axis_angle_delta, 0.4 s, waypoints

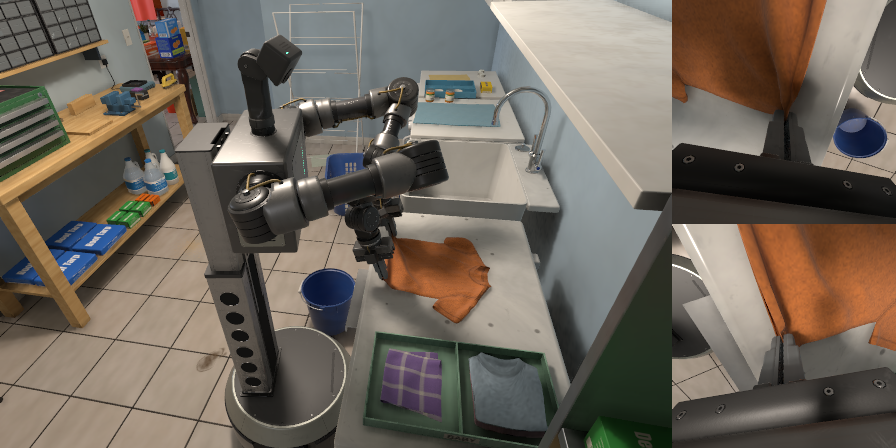R 366 -91 886, 30 -7 -95, 93 -22 31, 3. L 413 115 887, 29 -7 -95, -93 22 -30, 3. Base. Camera 289 -975 1713, -5 81 -58, 100 3 -4

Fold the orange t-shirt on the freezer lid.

right position: -0.9 -2.4 0.0; rotation: 0.03 -0.05 -1.00 3.7; gripper: 0.0
left position: 0.5 -2.8 0.0; rotation: 0.01 -0.01 -1.00 3.5; gripper: 0.0
base: 0.1 0.0 3.0
